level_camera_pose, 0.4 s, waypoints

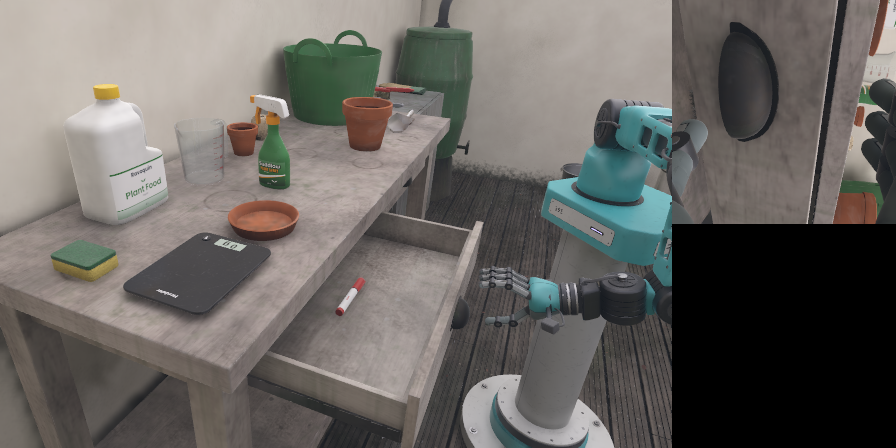R 317 551 758, -92 27 29, -28 -96 1, 91, tips 0 -53 122, 19 52 123, 0 53 123, -19 53 123. Camera 1361, 1 46 89, 100 -3 0
R579638439408527529472404501091t500500500i500500500m500500500r500500500

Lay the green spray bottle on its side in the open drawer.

R575616442412546507454414480091m500499501r500499500
